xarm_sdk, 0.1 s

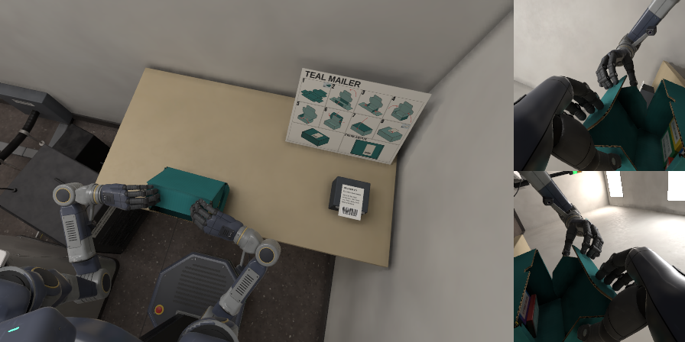R 381 -66 1007, 56 65 -51, -24 72 65, 66, tips 14 4 125, 21 84 125, 4 85 125, -12 82 122, -27 84 109. L 388 113 1009, 51 -69 -51, 30 70 -65, 64, tips 14 -5 125, 21 -83 125, 4 -85 125, -12 -81 122, -27 -82 110. Base. Camera 263 -257 1883, 31 7 -95, 23 -97 0
right.set_servo_cartesian([381.4, -66.2, 1006.8, 128.4, 34.1, 162.9])
right.set_gripper_position(580)
right.move_thumb(14.4, 4.3, 125.0)
right.move_index(20.5, 84.2, 125.2)
right.move_middle(4.0, 85.5, 125.1)
right.move_ring(-12.0, 82.1, 121.7)
right.move_little(-27.0, 83.6, 109.4)
left.set_servo_cartesian([388.0, 113.2, 1008.5, -128.4, 34.3, -167.8])
left.set_gripper_position(569)
left.move_thumb(14.4, -4.6, 124.9)
left.move_index(20.9, -82.5, 125.1)
left.move_middle(4.3, -85.4, 125.0)
left.move_ring(-12.4, -81.2, 121.7)
left.move_little(-26.9, -81.5, 110.0)
base.move(0.0, 0.0, 0.0)

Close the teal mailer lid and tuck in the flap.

right.set_servo_cartesian([373.6, -66.1, 993.8, 127.6, 37.2, 162.5])
right.set_gripper_position(428)
right.move_thumb(14.6, 6.8, 125.2)
right.move_index(20.5, 79.6, 125.2)
right.move_middle(4.0, 83.8, 125.1)
right.move_ring(-12.1, 79.1, 121.7)
right.move_little(-28.0, 82.1, 109.4)
left.set_servo_cartesian([380.4, 112.4, 995.5, -127.2, 37.2, -167.1])
left.set_gripper_position(404)
left.move_thumb(15.4, -9.6, 124.9)
left.move_index(20.9, -79.1, 125.0)
left.move_middle(4.3, -82.4, 125.0)
left.move_ring(-12.4, -78.2, 121.7)
left.move_little(-27.9, -79.5, 109.0)
base.move(0.0, 0.1, 0.0)
